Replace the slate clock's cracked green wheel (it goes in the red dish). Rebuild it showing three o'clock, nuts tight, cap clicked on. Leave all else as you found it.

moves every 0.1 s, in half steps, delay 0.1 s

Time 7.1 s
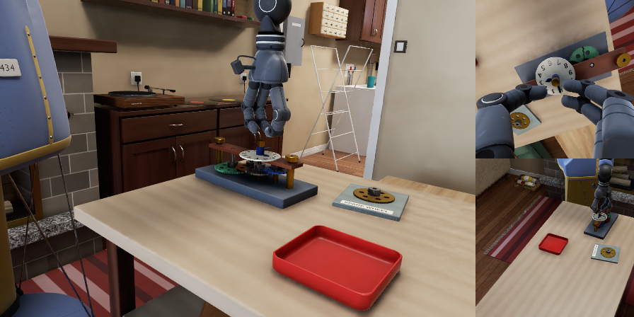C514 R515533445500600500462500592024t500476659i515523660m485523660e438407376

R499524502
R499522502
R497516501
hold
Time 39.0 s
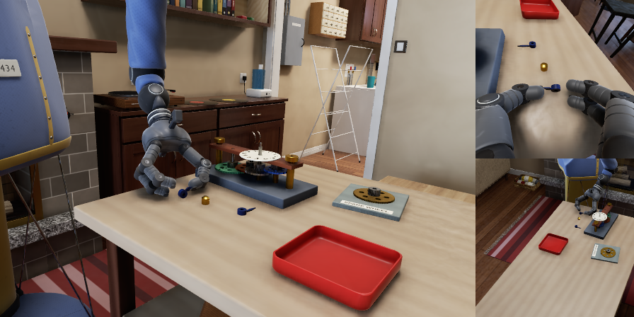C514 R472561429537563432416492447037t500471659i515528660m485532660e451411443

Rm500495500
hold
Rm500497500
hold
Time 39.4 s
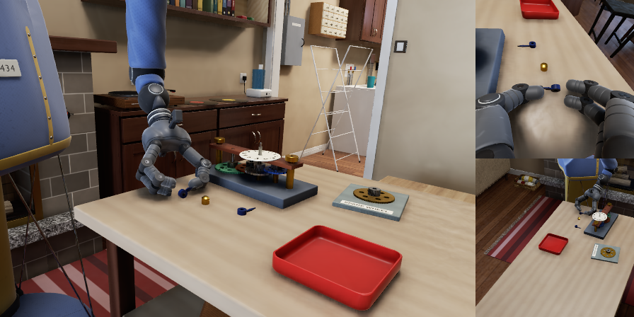C514 R472561429537563432416492447034t500471659i515528660m485527660e451411443

Rm500499500
hold
Rt500496500i500504500m500504500
R501500503t500495500i500505500m500507500
R504500506m500508500
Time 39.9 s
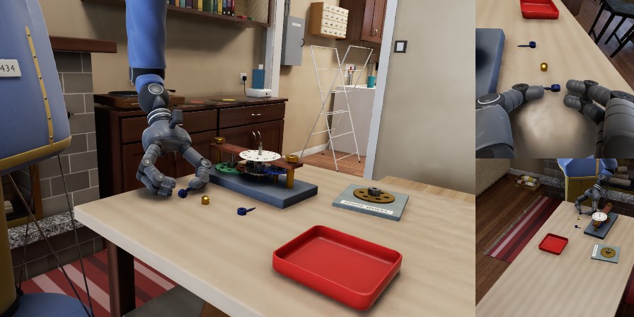C514 R472561429537563432416492447035t500470659i515528660m485526660e451411443

R504498506m500504500
R502498505
R501494504
R501488504
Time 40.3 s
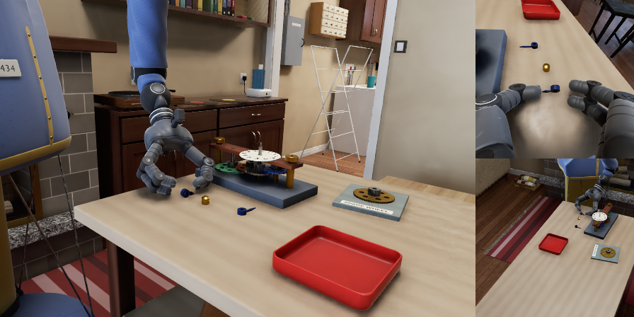C514 R473560430537563432416492447044t500466659i515532660m485533660e451410443

R499486502e483476505
R499486502501502498500e478468509
R499486502510508495500e479466476
R499488502520514490500e482464436
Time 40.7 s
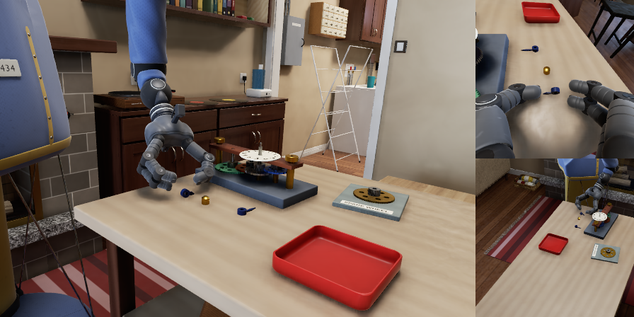C514 R473557430537563432415492447045t500466659i515533660m485533660e448407445

R498490499525520490500e484468420
R498496499527522490500e485474416
R500498500527522490500
R499498502525522490500
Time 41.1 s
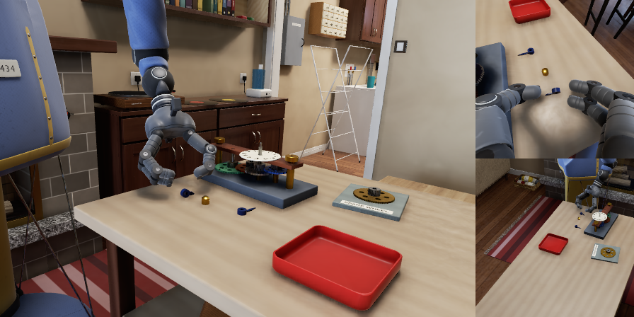C514 R473555430533572439409507460045t500466659i515533660m485533660e445401431

R499498502524522492500
R500498500526524492500
R500500500525524494500
R498500499524524493500
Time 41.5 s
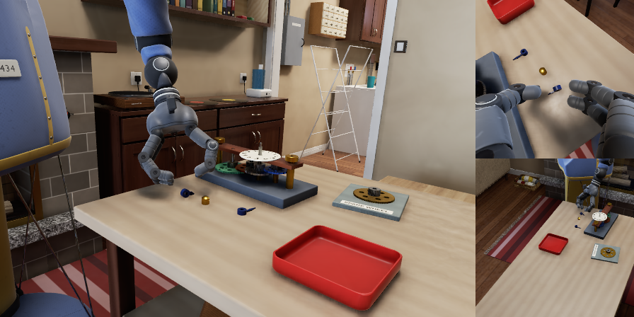C514 R473555430528581448404520479045t500466659i515533660m485533660e443399414

R498500499523526495500e481494428
R497500501523526495500
R499500502523526495500
R498502499522528497500e485524405
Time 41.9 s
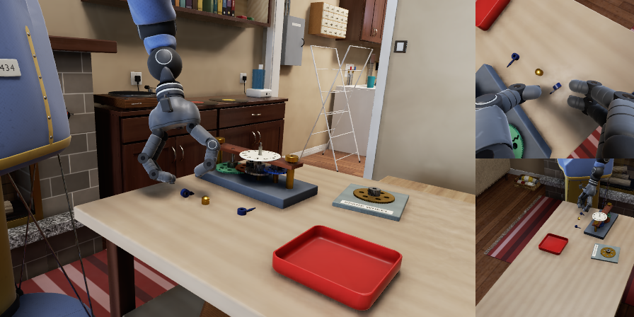C514 R473555430522588458403526503045t500466659i515533660m485533660e439398398

R499502497522528499500
R499502497522528499500
R499500502520528498500
R499500504519528500500e487536417
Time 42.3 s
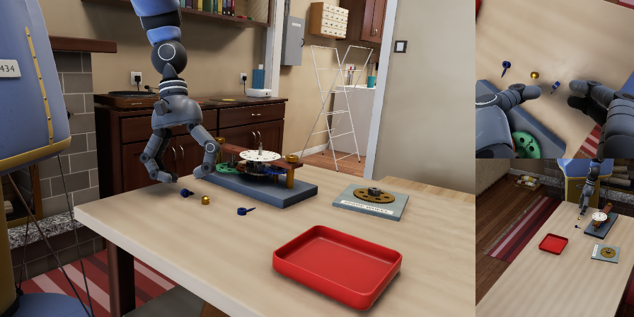C514 R473556430516594469407525528045t500466659i515533660m485533660e436403380

R499502502521528501500e488554402
R499504497521530501500
R499502497518530502500
R497500501518528504500
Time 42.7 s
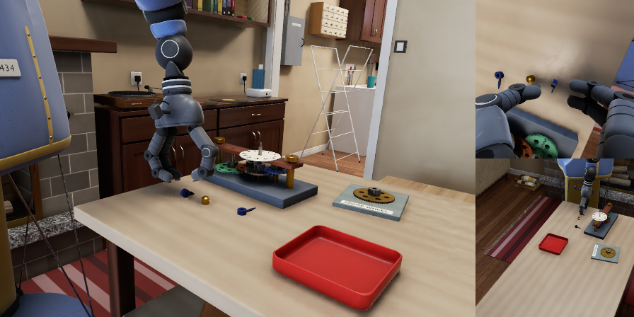C514 R473556430510598481416519552045t500466659i515533660m485533660e433412363

R497502501518530504500
R500504500517530506500
R500506500516530508500
R500506500515528505500
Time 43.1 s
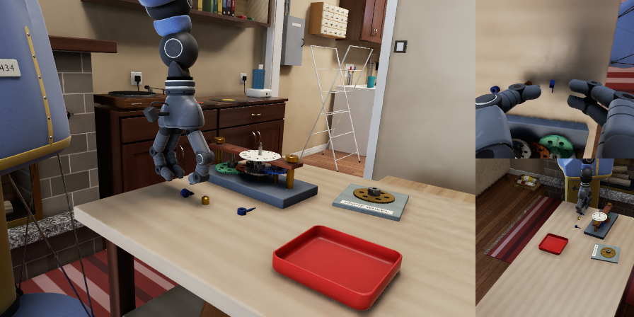C514 R472556430503600493430508571045t500466659i515533660m485533660e429418351

R498502499509516503500
R497500501
R499500504
hold
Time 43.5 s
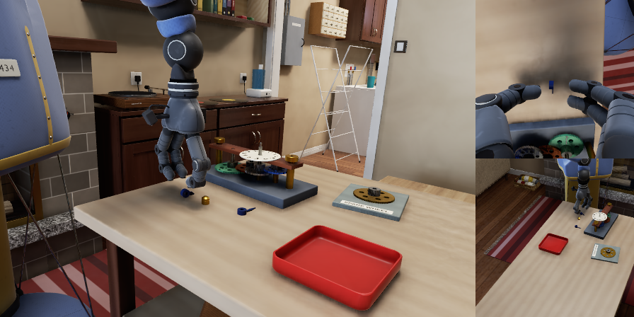C514 R472557430500600500440500580045t500466659i515533660m485533660e427422345

R497502501
R495510502
R494518504
R496518505
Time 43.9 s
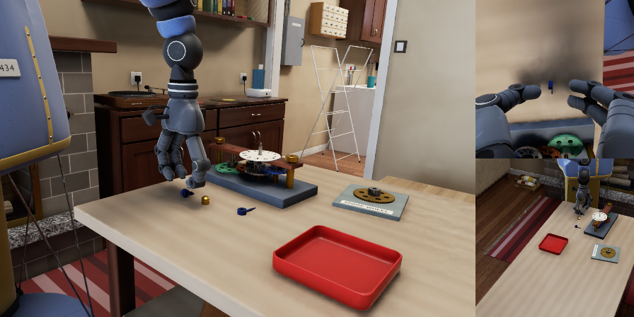C514 R472558430500600500440500580045t500466659i515533660m485533660e427422345

R497514503
R494508506
R492504510e499494504
R491502514
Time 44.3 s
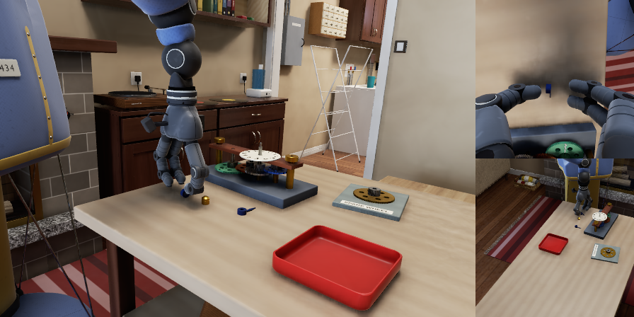C514 R471560431500600500440500580045t500466659i515533660m485533660e429424345

R490502516
R489502513
R489500513
R489500513
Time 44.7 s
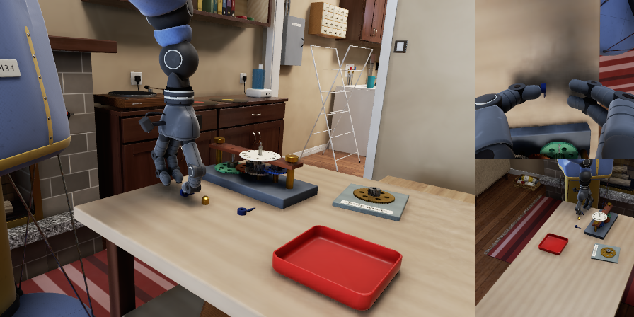C514 R469561434500600500440500580045t500466659i515533660m485533660e430423347

R492500512
R495500509
R495500507
R496494505
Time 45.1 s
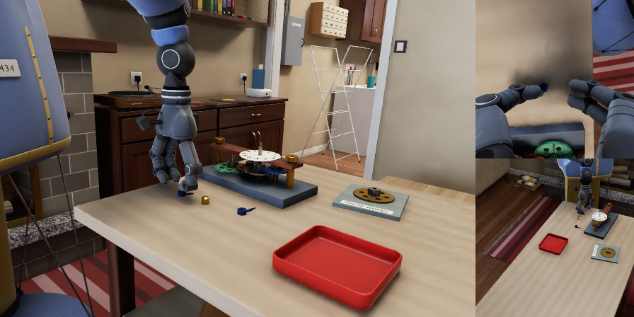C514 R468561436500600500440500580045t500466659i515533660m485533660e431423349

R497484503
R499476502
R499474502
R499484502
